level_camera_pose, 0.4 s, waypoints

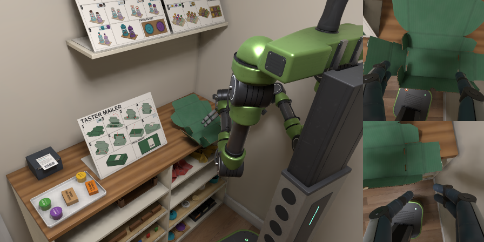R 449 879 1346, -26 92 29, 75 0 67, 39, tips 0 -29 146, 12 27 147, -12 28 147. L 233 837 1270, -31 91 29, 74 4 67, 126, tips 0 75 146, 12 -73 146, -12 -74 146. Base. Camera 1845, 4 56 83, 100 -6 0
R612720587474592529575500567039t500500500i500500500m500500500 L558709568469591529574504567126t500500500i500500500m500500500 B500500500

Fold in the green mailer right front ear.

R614735589469588535575500567040 L555725579480596518575503567126t500499499
